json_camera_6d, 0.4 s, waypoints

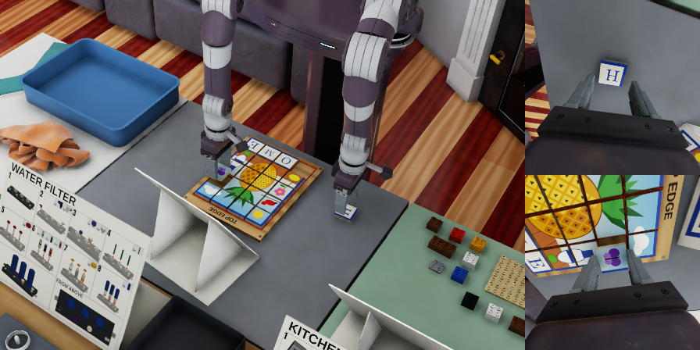R -117 -19 1921, -3 72 70, -54 58 -61, 50. L 218 66 1855, -3 71 70, -50 60 -62, 62. Base. Camera 1389, 3 -71 -70
{"right": {"position": [-0.117, -0.019, 1.921], "rotation": [0.842, 0.392, -0.372, -0.540, 0.576, -0.614], "gripper": 0.050}, "left": {"position": [0.218, 0.066, 1.855], "rotation": [0.863, 0.375, -0.338, -0.504, 0.596, -0.625], "gripper": 0.062}, "base": [0.000, 0.000, 0.000]}

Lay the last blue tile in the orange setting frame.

{"right": {"position": [-0.117, -0.015, 1.919], "rotation": [0.832, 0.403, -0.381, -0.554, 0.568, -0.609], "gripper": 0.046}, "left": {"position": [0.221, 0.066, 1.854], "rotation": [0.864, 0.368, -0.343, -0.502, 0.599, -0.624], "gripper": 0.062}, "base": [0.000, 0.000, 0.000]}
